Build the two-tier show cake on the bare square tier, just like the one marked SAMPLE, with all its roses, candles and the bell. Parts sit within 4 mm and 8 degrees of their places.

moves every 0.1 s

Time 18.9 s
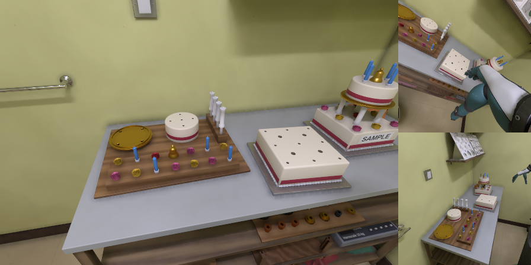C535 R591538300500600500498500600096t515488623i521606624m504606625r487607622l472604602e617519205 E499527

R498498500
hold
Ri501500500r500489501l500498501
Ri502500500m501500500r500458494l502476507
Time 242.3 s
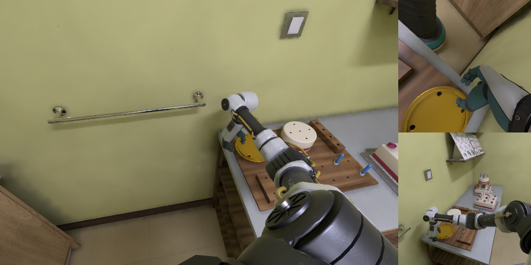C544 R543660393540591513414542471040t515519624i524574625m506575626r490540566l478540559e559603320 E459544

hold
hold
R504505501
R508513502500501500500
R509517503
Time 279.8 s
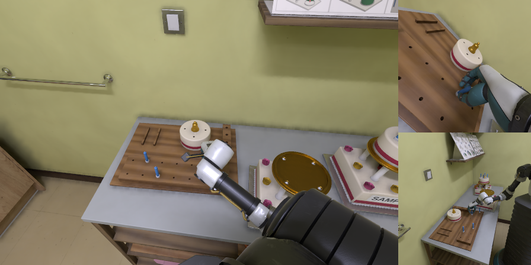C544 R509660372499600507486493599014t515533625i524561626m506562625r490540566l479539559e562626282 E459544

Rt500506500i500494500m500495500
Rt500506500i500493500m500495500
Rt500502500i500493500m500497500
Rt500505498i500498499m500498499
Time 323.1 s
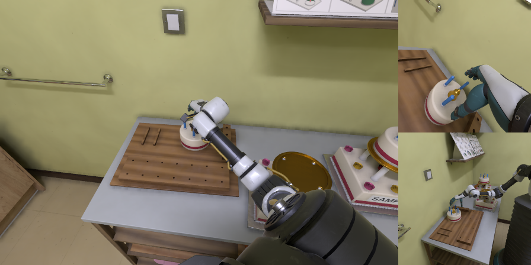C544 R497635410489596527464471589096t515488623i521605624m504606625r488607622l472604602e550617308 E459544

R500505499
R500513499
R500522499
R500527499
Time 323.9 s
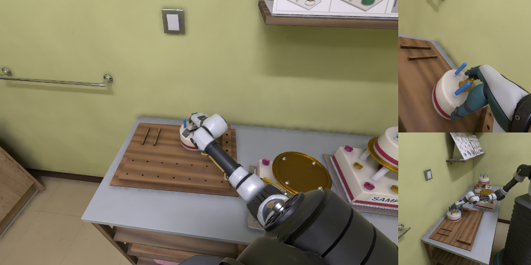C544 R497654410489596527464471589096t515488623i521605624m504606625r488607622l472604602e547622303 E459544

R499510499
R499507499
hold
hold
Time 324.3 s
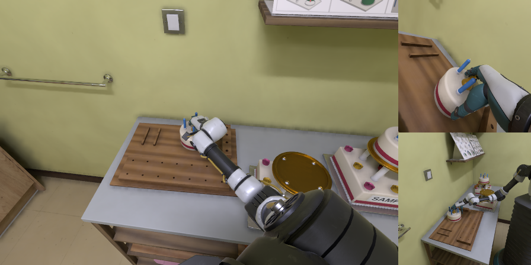C544 R497657410489596527464471589096t515488623i521605624m504606625r488607622l472604602e546622303 E459544

R500498499
Rt500516501i500484501m500488500r500488500l501491504
hold
Rm500488500r500490499l501493504
Rt500498500i500501500m500501500l500495503
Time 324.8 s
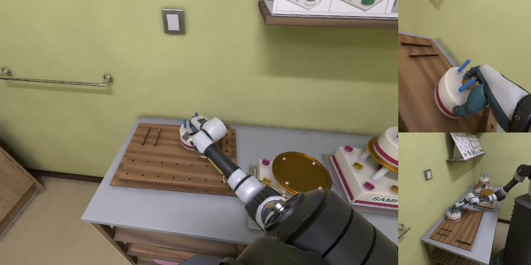C544 R497657410489596527464471589083t515498624i522591625m504600625r488595622l472596606e546622303 E459544

Rt500507501i499498500m500497500r500495500
Rt500517502i499493501m500495501
Rt500527500i499488500m500492500
Rt500528500i500488501m501491501r500497500
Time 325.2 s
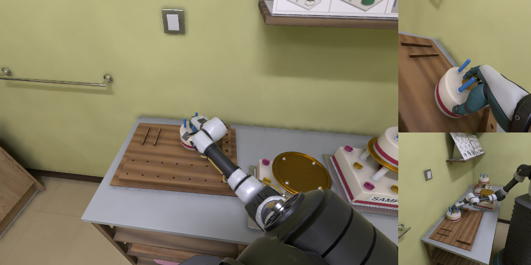C544 R497657410489596527464471589080t516500625i521589626m503601625r487593622l473590609e546622303 E459544

Ri499489500m501490500
Rm501488500r501495500
hold
Ri499492500
Rt499525499
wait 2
Ri498493500
hold
Rt498525499r502495500
hold
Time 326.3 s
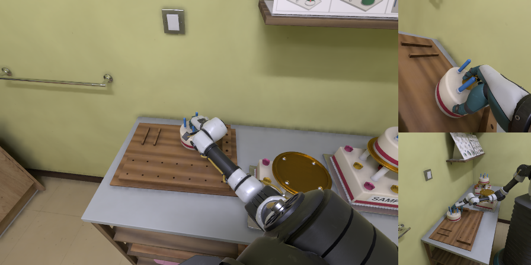C544 R497657410489596527464471589078t516501625i522587626m503601625r487593621l473590609e546622303 E459544

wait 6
Rt498525499
Rm502488500
hold
hold
hold
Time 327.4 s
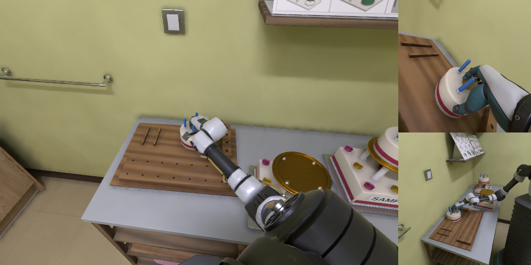C544 R497657410489596527464471589078t516501625i522587626m504601625r487593621l473590609e546622303 E459544

Rm501488500
Rt498525499
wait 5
Rr502494500
hold
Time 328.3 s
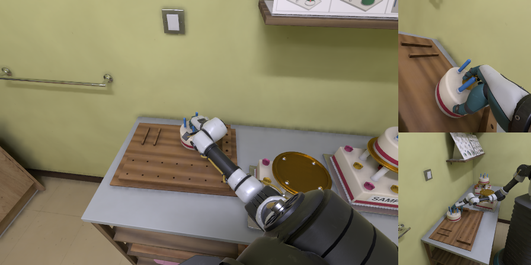C544 R497657410489596527464471589078t515501625i522587626m504601625r487594621l473590609e546622303 E459544

hold
Ri498493500
hold
hold
Rt498525499
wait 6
R500497499
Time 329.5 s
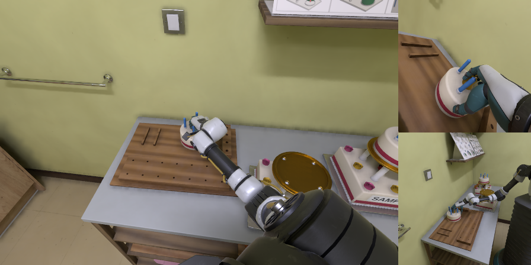C544 R497657410489596527464470589078t515501625i522587626m504601625r487594621l473590609e546622303 E459544

R500495499
R500493499
R499489499i498493500
R499487499
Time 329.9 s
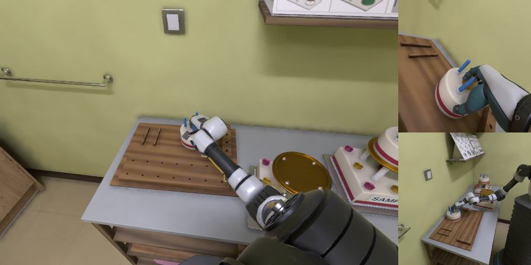C544 R497656410489596527464471589078t515501625i522586626m504601625r487594621l473590609e546622303 E459544

R499484499501500500500i498494500
R499486498r502493501
hold
hold
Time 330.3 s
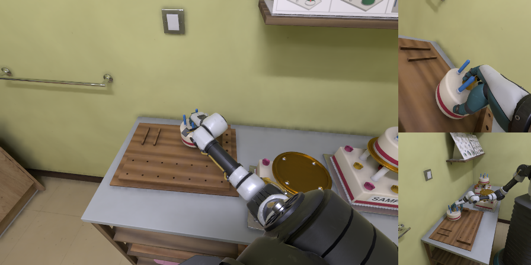C544 R497652410489596527464471589077t515501625i521585626m504600625r487594622l473590609e547621303 E459544

Rr502494500
hold
hold
hold
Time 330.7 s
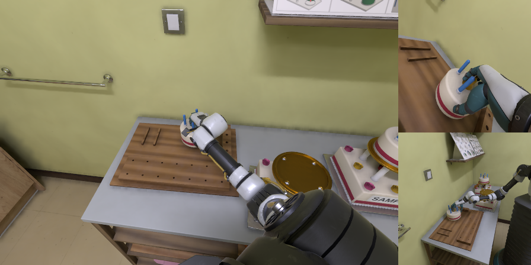C544 R497652410489596527464471589077t515501625i521585626m504600625r487594622l473590609e547621303 E459544

Rm500488501
Rt499524500
Ri499495500
Rt499524499
Ri499496500
hold
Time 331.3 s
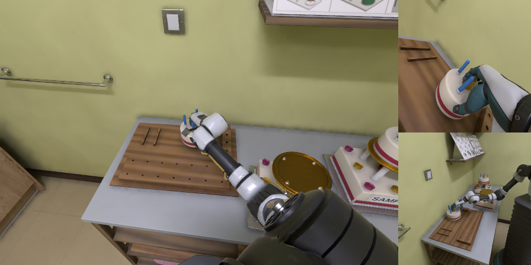C544 R497652410489596527464471589077t515501625i521585626m504600626r487594622l473590609e547621303 E459544

hold
hold
hold
Rm500488500
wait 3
R500494498r503493500
R497483495501499500500t500524500
R493470491501497500500
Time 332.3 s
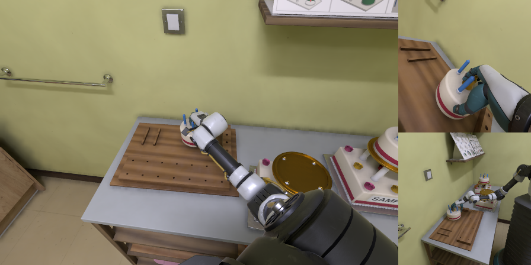C544 R497650409489596527464471589077t515501625i521585626m504600626r487594622l473590609e548621303 E459544

R489458486501496501500
R487452483500495501500t499525499
R486448481500494501500
R485447481500494501500
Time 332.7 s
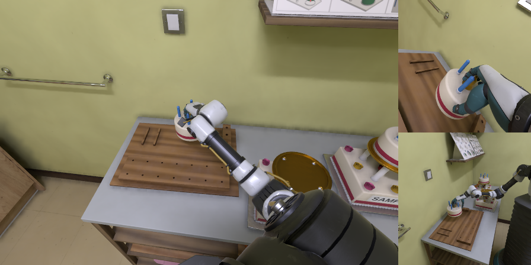C544 R492632403486595526458470586077t516501625i521585626m504600626r488594622l473590609e551619306 E459544

R484448481500494501500
R484449481500494501500
R484449480501493501500t498524499
R484450480501493501500
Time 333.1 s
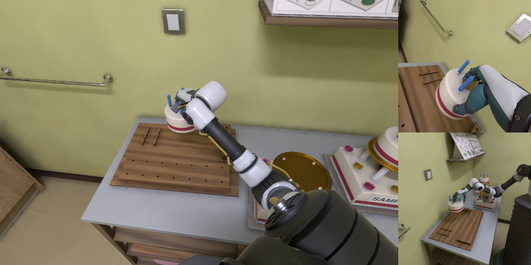C544 R485613396482595525452469582077t516501625i521585626m504600626r488594622l473590609e550615311 E459544

R484454480501494501500
R485461482500495500500
R490475487500496500500
hold
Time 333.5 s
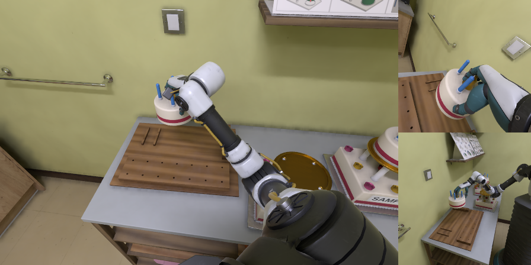C544 R480598390480595524446469578077t515501625i521585626m504600626r488594622l473590609e544613316 E459544

hold
hold
Rr502493501
hold
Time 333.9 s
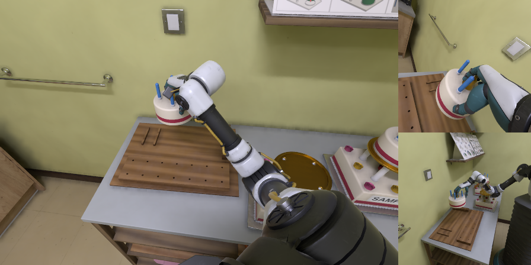C544 R480598389480595524446469578077t515501625i521585626m504600626r487594622l473590609e544612316 E459544

B496501494
Rr502494500 B489502482
Rr502495500 B481503468
B474505456
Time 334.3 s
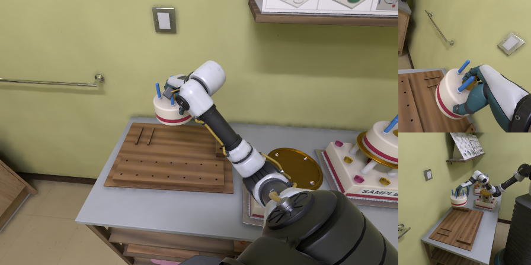C545 R480598388480595523445470578076t515501625i521585626m504600626r487594622l473590609e547612314 E459544

Rt497524499r502494500 B467507444
B463508437
Rt498524499 B459509430
B457509427
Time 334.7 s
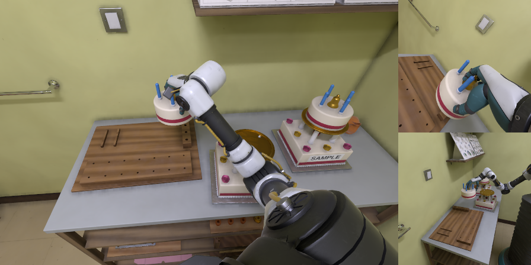C545 R480598389480595524446469578076t515501625i521584626m504600626r487595622l473590609e545612315 E459544

B457509427
B459509430
B462508434
B465507441
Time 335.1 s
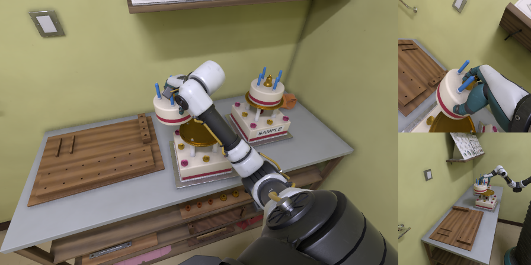C544 R479598389480595524446469578076t515501625i521584626m504600626r487595622l473590609e543613316 E459544

B471506452
B479504464
B487503477
B494501490
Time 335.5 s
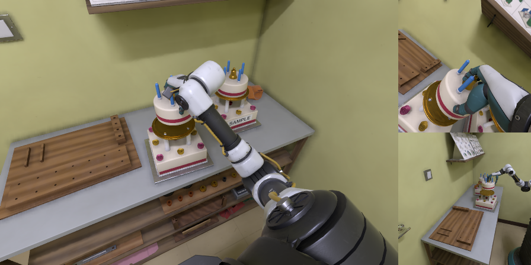C544 R479597390480595524446469578076t515501625i521584626m504600626r487595622l473590609e543613317 E459544

hold
hold
hold
Rt499524499
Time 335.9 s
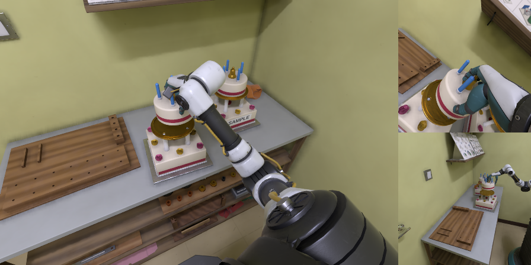C545 R480598389480595523446469578076t515501625i521584626m504600626r487595622l473590609e545612315 E459544

hold
hold
hold
hold
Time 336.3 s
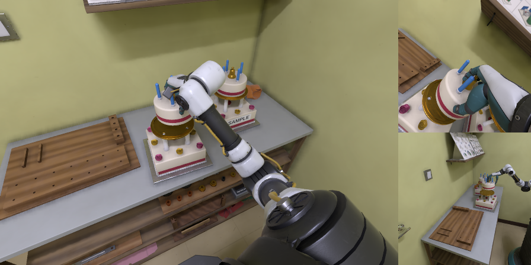C544 R480598389480595524446469578076t515501625i521584626m504600626r487595622l473590609e544613316 E459544

hold
hold
R500498498500500500500
hold
R499497498501498500500
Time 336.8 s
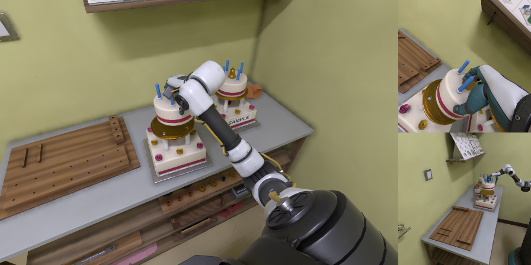C544 R480598389480595523445470578076t515501625i521584626m504600626r487595622l473590609e545612316 E459544

R498496499501494501500
R497498500501490502500
R497503500501488502500t500524499
R497509500501487502500
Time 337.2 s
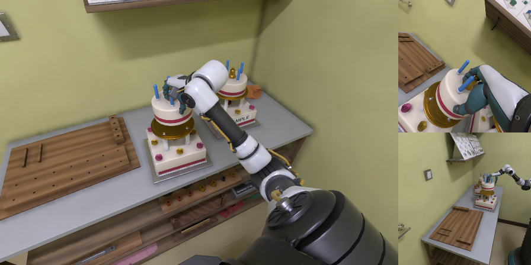C544 R479599390476595521437468571076t515501625i521584626m504600626r487595622l473590609e551610317 E459544

R497514500501489502500
R498513499501492502500
R499507499t499524499
hold
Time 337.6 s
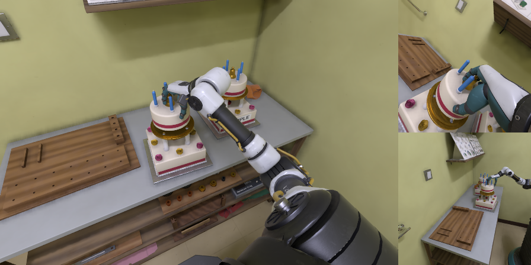C544 R478605390472594518430467563076t515501625i521584626m504600626r487595622l473590609e556608316 E459544

R499497498t498524499
hold
hold
hold
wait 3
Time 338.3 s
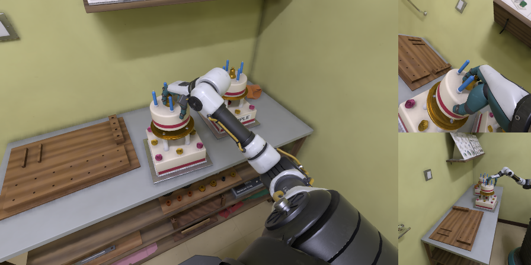C544 R478605390472594518430467563076t515501625i521584626m504600626r487595622l473590609e556608316 E459544

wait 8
Rt497524499
hold
hold
hold
Rt498524499
hold
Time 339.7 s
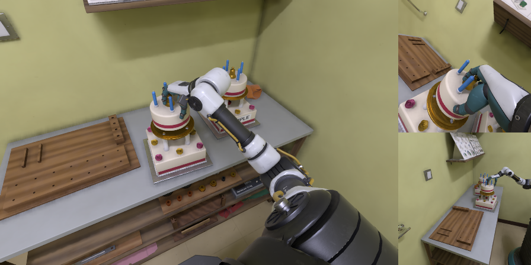C544 R478605390472594518430467563076t514501624i521584626m504600626r487595622l473590609e556608316 E459544

R500498498500499500500t499524499
R502503498501497501500
R503507499501495501500
R504509499501495501500
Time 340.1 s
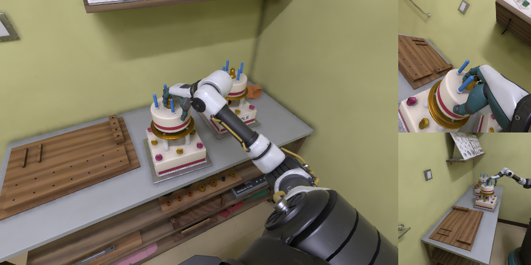C544 R478607390471594517428466560076t515501624i521584626m504600626r487595622l473590609e559607316 E459544

R503506499501496501500
hold
hold
hold
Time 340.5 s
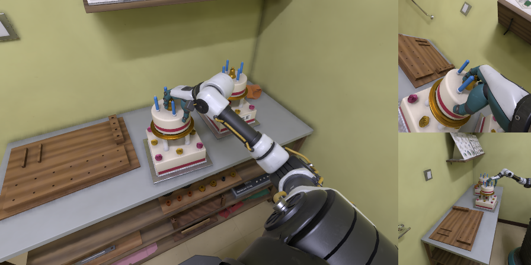C544 R479609390469594517426465557076t515501624i521584626m504600626r487595622l473590609e561606315 E459544

hold
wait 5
Rr502493501
hold
hold
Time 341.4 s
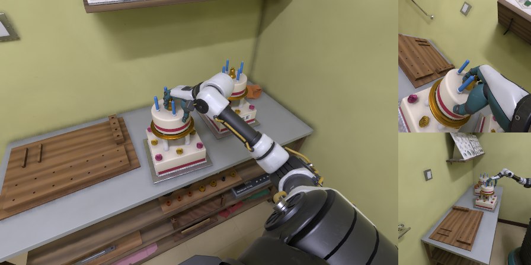C544 R479609390469594517426465557076t515501624i521584626m504600626r487595622l473590609e562606315 E459544

Rr503494500
hold
hold
Rr502494500
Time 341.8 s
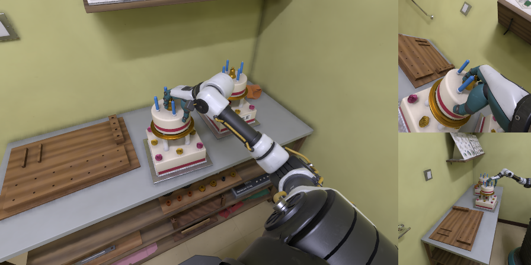C544 R479609390469594517426465557076t515501624i521584626m504600626r487595622l473590609e561606315 E459544

Rt500524499
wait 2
Rr502493500
hold
Rm500488500
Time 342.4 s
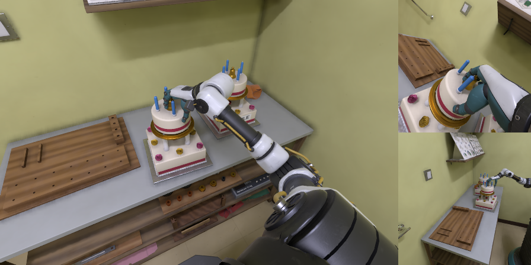C544 R479609390469594517426465557076t516501624i521584626m504600626r487594622l473590609e562606315 E459544

Rt498524499
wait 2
R499499498500500501500
hold
R499500498500500501500
